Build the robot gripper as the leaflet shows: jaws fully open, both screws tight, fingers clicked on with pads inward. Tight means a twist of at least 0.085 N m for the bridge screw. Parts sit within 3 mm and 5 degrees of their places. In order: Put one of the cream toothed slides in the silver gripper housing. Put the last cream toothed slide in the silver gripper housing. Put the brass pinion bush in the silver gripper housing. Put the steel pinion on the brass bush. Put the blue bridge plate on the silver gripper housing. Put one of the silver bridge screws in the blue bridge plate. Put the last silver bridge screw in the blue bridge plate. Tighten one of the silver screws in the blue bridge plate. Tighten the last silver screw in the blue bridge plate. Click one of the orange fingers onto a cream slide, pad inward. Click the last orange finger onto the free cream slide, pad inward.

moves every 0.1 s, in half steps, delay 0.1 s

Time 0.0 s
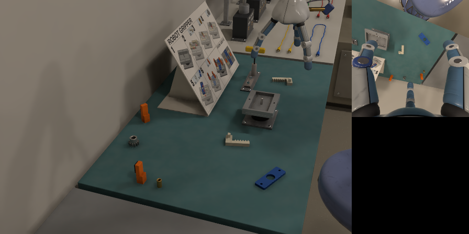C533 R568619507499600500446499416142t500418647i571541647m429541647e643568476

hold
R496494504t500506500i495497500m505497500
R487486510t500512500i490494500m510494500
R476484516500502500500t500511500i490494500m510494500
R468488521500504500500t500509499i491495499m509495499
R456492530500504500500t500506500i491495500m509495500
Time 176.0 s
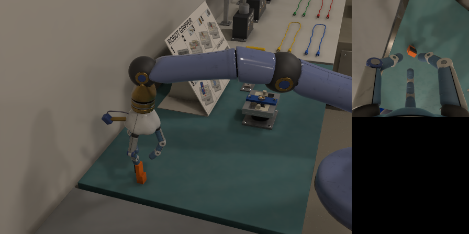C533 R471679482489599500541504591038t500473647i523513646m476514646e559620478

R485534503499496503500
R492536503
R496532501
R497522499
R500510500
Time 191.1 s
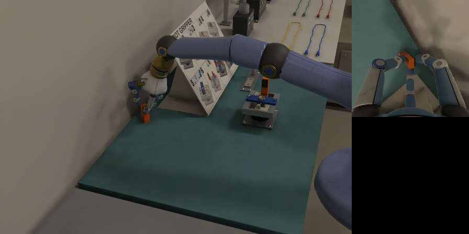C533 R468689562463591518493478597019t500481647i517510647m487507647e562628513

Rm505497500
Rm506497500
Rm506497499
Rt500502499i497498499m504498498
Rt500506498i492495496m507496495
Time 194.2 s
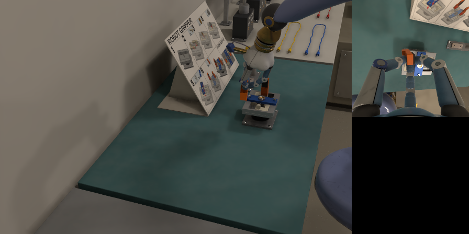C533 R557665549481595525573497569007t500484645i512508645m497502644e627569487

R534518501498512497500
R514514503
hold
R501500502500502500500
hold
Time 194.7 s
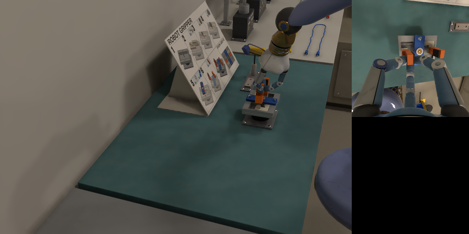C533 R564668549484595525578496563007t500484645i512508645m497502644e628569487

Rm512492491
hold
R500504500499500498500
R498508501497500499500
R498508501
R501508502
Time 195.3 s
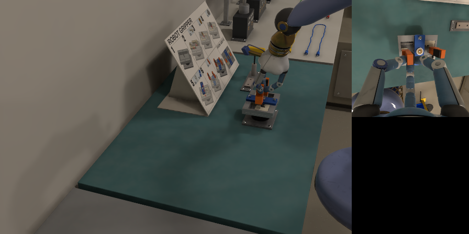C533 R564669550484596524578497562007t500484645i512508645m497501644e626569487

R502508499
R500506500
R500506500
R500510500
R500510500
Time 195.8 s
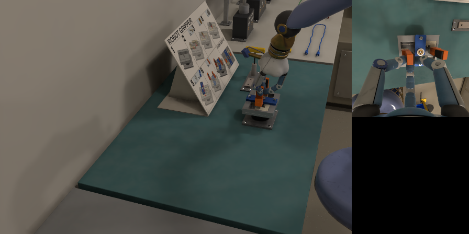C533 R564671550484596524578497562007t500484645i512508645m497501644e625569487

R500510500
R500508500t499516491i486488491m511492492
R500504500
R500502500
R500504500
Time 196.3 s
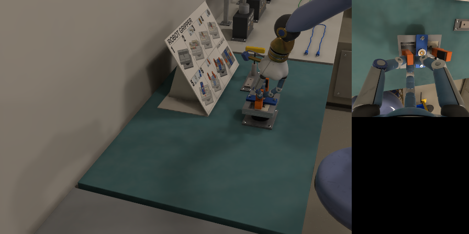C533 R564673550484596524578497562007t500484645i512508645m497501644e624569487

hold
R500504500
R500506500
hold
R500506500
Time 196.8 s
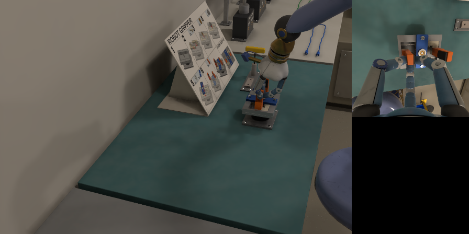C533 R564674550484596524578497562006t500485645i513508645m497502644e623570487

R500508500
R500500500
hold
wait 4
R500498500
R500496500
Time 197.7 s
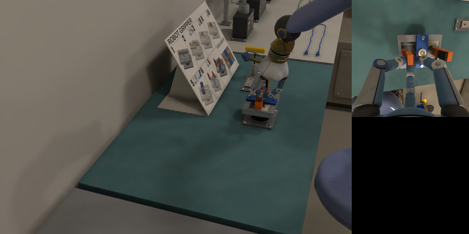C533 R564674550484596524578497562006t500485645i513508645m497502644e624570487

hold
hold
Rt499512494i489490493m508494495
Rt500504498i496496498m503498498
Rt500499500i501500500m499500500
R500498500t500499500i501501500m499501500
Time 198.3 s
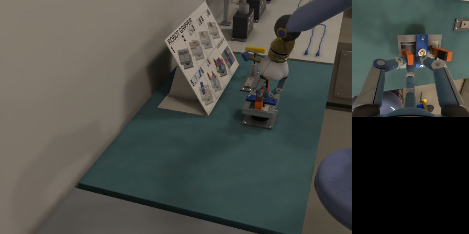C533 R564673550484596524578497562009t500483645i513509646m496502645e624569487

Rt500499500i501501500m498501500
Rt500498500i502501500
Rt500494500i505502500m493504500
Rt500487500i511505500m483510501
Rt500483501i515508501m477513502
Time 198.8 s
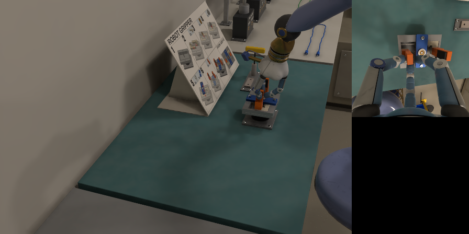C533 R564673550484596524578497562022t500476646i519511646m489506645e624569487

Rt500481501i517509501m476514502
Rt500481501i518510501m479512501
Rt500481500i518510500m481511500
Rm486508500
Rt500494500
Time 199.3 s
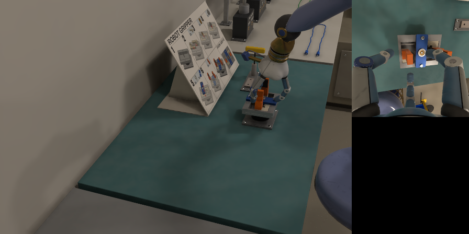C533 R564673550484596524578497562084t500448647i543525647m458524647e624569487

Rt500499500
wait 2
R500498500
R500494500
R502478496
R506458491499500498500
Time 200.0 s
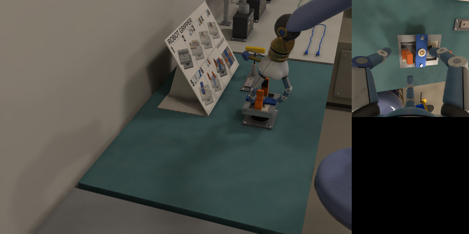C533 R564672550484596524578497562090t500447647i546527647m455526647e626569487

R511434498492502495500
R509416513487502492500
R505414537479500485500
R504422554471500481500
R499440553472500483500
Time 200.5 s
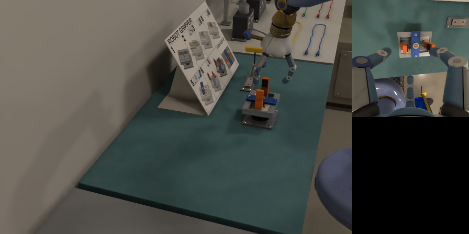C533 R567652553492599512578499562090t500447647i546527647m455526647e622570489

R499462539480500487500
R501480521490500492500
hold
hold
hold
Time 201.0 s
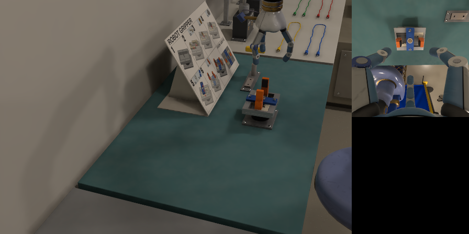C533 R567645560500600500578500563090t500447647i546527647m455526647e612573493

hold
hold
hold
hold
hold
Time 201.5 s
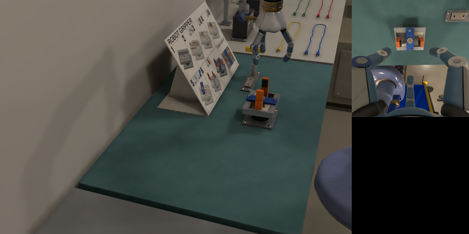C533 R567645560500600500578500563090t500447647i546527647m455526647e612573493

hold
hold
